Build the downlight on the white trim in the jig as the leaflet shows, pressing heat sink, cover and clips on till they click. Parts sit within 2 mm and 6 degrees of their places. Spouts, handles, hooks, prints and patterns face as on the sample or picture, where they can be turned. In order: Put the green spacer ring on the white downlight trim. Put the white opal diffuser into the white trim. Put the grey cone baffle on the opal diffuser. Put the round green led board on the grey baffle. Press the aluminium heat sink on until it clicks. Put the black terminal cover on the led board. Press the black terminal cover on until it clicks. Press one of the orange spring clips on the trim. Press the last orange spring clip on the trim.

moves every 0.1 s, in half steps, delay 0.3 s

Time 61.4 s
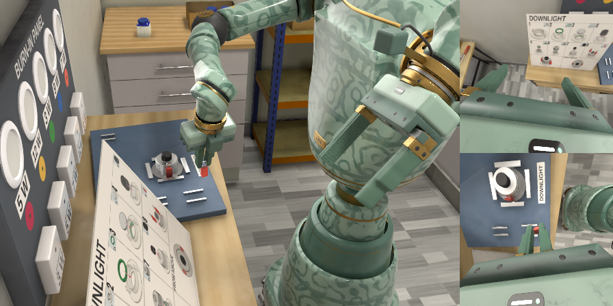C535 R489655467489597523590500544012e492598525 L536582359438574473488525596110e619593359

R438470574501514499500
R439490570500514500500
R450514558501512501500
R462536545501508501500
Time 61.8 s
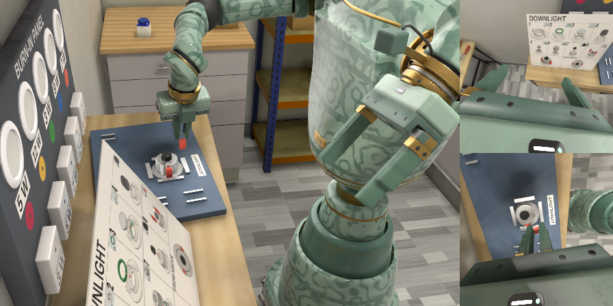C535 R476646482491597524594500535012e488592539 L536582359438574473488525596110e619593359

R477552528501506501500
R488560516
R494556508
R498544504e510538499
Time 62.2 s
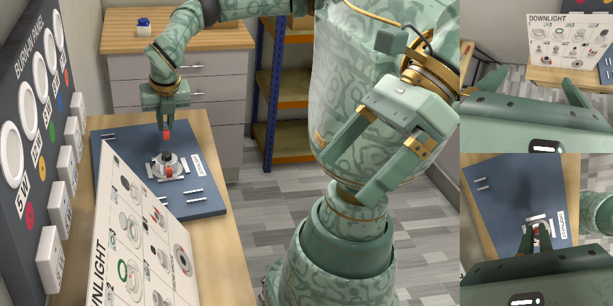C535 R466651493493597525596500527012e487593549 L536582359438574473488525596110e619593359

R500528500
R500512500
hold
hold
